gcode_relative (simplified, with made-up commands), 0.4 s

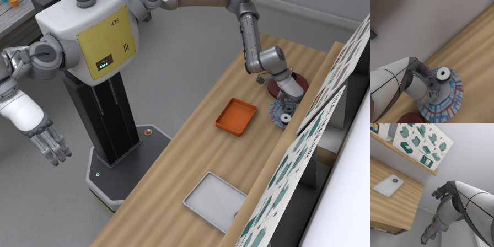R 444 -409 496, 0 0 -100, 100 0 0, 104, tips 9 -10 133, 25 112 135, 7 113 135, -11 113 131. L 674 380 69, -1 0 -100, -100 -7 1, 23, tips 16 -33 133, 25 -73 135, 6 -72 135, -11 -67 132. Base. Camera 1070 -522 1187, -46 41 -78, 73 68 -7

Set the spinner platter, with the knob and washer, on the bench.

T1 G91 G1 X-0.3 Y0.1 Z0.2
T2 G91 G1 X0.7 Y-0.9 Z-36.0 A0.0 B0.0 C0.0 S8.6
T2 M100 (thumb) -1.0 0.0 -0.1
T2 M100 (index) -0.5 1.1 -0.7
